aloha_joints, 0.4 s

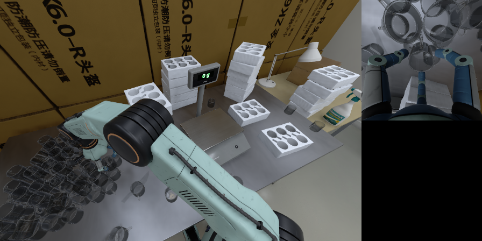R joints -40 45 69 -7 59 47, 459 400 902, -1 -1 -100, 100 -6 0, 63, tips 0 -39 146, 34 20 147, -34 20 147. Torso joints 257. Base. Head -22 47. Camera 48 180 1505, 63 -26 -73, -38 -93 0
[-0.700, 0.793, 1.207, -0.116, 1.035, 0.814, 0.44, 0.000, -0.039, 0.146, 0.034, 0.020, 0.147, -0.034, 0.020, 0.147, 0.257, 0.000, 0.000, 0.000, -0.387, 0.820]

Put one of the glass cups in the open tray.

[-0.700, 0.794, 1.211, -0.117, 1.029, 0.814, 0.38, 0.000, -0.036, 0.146, 0.030, 0.018, 0.147, -0.030, 0.017, 0.147, 0.257, 0.000, 0.000, 0.000, -0.386, 0.820]
